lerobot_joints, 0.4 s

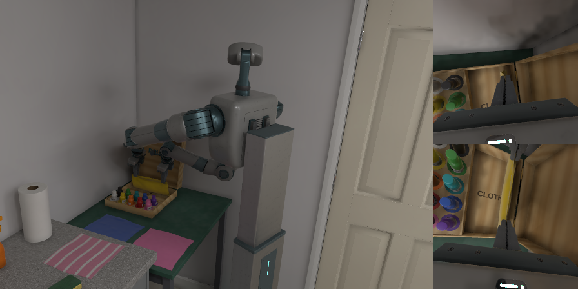R joints 24 -6 -31 86 -12 -97 4, 633 -41 115, 34 -17 -93, 37 -88 30, 2. L joints 68 7 -99 45 -106 46 -110, 811 33 115, 33 -17 -93, 36 -88 29, 2. Torso joints 940. Base. Camera -932 1222 1073, 64 -69 -34, -72 -69 6
{"right_j1.pos": 23.6, "right_j2.pos": -6.4, "right_j3.pos": -31.1, "right_j4.pos": 85.8, "right_j5.pos": -12.3, "right_j6.pos": -97.2, "right_j7.pos": 4.3, "right_grip.pos": 2, "left_j1.pos": 68.4, "left_j2.pos": 6.6, "left_j3.pos": -98.8, "left_j4.pos": 45.0, "left_j5.pos": -105.8, "left_j6.pos": 45.9, "left_j7.pos": -109.6, "left_grip.pos": 2, "t1.pos": 940.0, "forward.pos": 0.0, "left.pos": 0.0, "turn_left.pos": 0.0}

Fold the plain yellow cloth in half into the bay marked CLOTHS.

{"right_j1.pos": 22.8, "right_j2.pos": -9.1, "right_j3.pos": -34.3, "right_j4.pos": 79.4, "right_j5.pos": -14.6, "right_j6.pos": -93.5, "right_j7.pos": 8.8, "right_grip.pos": 2, "left_j1.pos": 65.6, "left_j2.pos": 10.6, "left_j3.pos": -98.7, "left_j4.pos": 46.8, "left_j5.pos": -105.6, "left_j6.pos": 42.6, "left_j7.pos": -111.4, "left_grip.pos": 3, "t1.pos": 940.4, "forward.pos": 0.0, "left.pos": 0.0, "turn_left.pos": 0.0}
